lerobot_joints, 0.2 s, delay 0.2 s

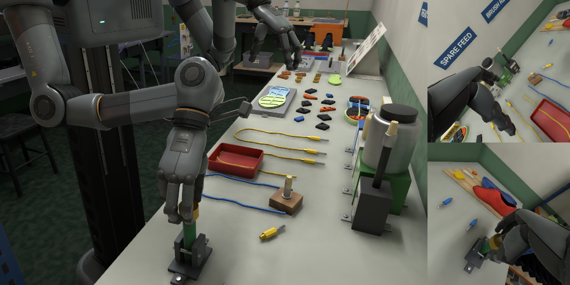R joints 19 10 -25 91 -20 -105 89, 567 -223 134, 1 0 -100, 39 -92 0, 44, tips 17 16 123, 26 77 125, 6 77 125, -13 40 66. L joints 12 27 -18 140 14 -108 36, 471 185 305, 0 0 -100, -100 0 0, 96, tips 17 13 122, 29 -106 123, 6 -107 125, -13 -41 67. Torso joints 808. Base. Camera 881 -531 487, -57 68 -46, 76 65 0
{"right_j1.pos": 19.5, "right_j2.pos": 10.2, "right_j3.pos": -24.5, "right_j4.pos": 91.2, "right_j5.pos": -20.2, "right_j6.pos": -105.3, "right_j7.pos": 88.6, "right_grip.pos": 46, "right_thumb_x.pos": 17.2, "right_thumb_y.pos": 16.4, "right_thumb_z.pos": 123.3, "right_index_x.pos": 26.2, "right_index_y.pos": 76.6, "right_index_z.pos": 124.7, "right_middle_x.pos": 5.6, "right_middle_y.pos": 76.7, "right_middle_z.pos": 124.7, "right_ring_x.pos": -13.1, "right_ring_y.pos": 40.5, "right_ring_z.pos": 66.2, "left_j1.pos": 12.5, "left_j2.pos": 26.8, "left_j3.pos": -18.2, "left_j4.pos": 140.4, "left_j5.pos": 13.8, "left_j6.pos": -107.7, "left_j7.pos": 35.8, "left_grip.pos": 100, "left_thumb_x.pos": 16.8, "left_thumb_y.pos": 13.0, "left_thumb_z.pos": 121.8, "left_index_x.pos": 29.1, "left_index_y.pos": -106.0, "left_index_z.pos": 123.5, "left_middle_x.pos": 5.6, "left_middle_y.pos": -106.9, "left_middle_z.pos": 124.6, "left_ring_x.pos": -13.1, "left_ring_y.pos": -40.7, "left_ring_z.pos": 67.3, "t1.pos": 808.2, "forward.pos": 0.0, "left.pos": 0.0, "turn_left.pos": 0.0}

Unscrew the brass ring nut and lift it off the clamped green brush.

{"right_j1.pos": 20.9, "right_j2.pos": 8.9, "right_j3.pos": -24.2, "right_j4.pos": 88.8, "right_j5.pos": -21.3, "right_j6.pos": -107.6, "right_j7.pos": 91.1, "right_grip.pos": 45, "right_thumb_x.pos": 17.2, "right_thumb_y.pos": 17.5, "right_thumb_z.pos": 123.3, "right_index_x.pos": 26.4, "right_index_y.pos": 76.4, "right_index_z.pos": 124.7, "right_middle_x.pos": 5.6, "right_middle_y.pos": 75.6, "right_middle_z.pos": 124.7, "right_ring_x.pos": -13.3, "right_ring_y.pos": 40.5, "right_ring_z.pos": 65.8, "left_j1.pos": 12.5, "left_j2.pos": 26.7, "left_j3.pos": -18.0, "left_j4.pos": 140.3, "left_j5.pos": 13.9, "left_j6.pos": -107.7, "left_j7.pos": 35.7, "left_grip.pos": 100, "left_thumb_x.pos": 16.8, "left_thumb_y.pos": 12.7, "left_thumb_z.pos": 122.0, "left_index_x.pos": 29.1, "left_index_y.pos": -106.0, "left_index_z.pos": 123.5, "left_middle_x.pos": 5.6, "left_middle_y.pos": -106.9, "left_middle_z.pos": 124.6, "left_ring_x.pos": -13.0, "left_ring_y.pos": -40.7, "left_ring_z.pos": 67.2, "t1.pos": 808.1, "forward.pos": 0.1, "left.pos": 0.0, "turn_left.pos": 0.0}
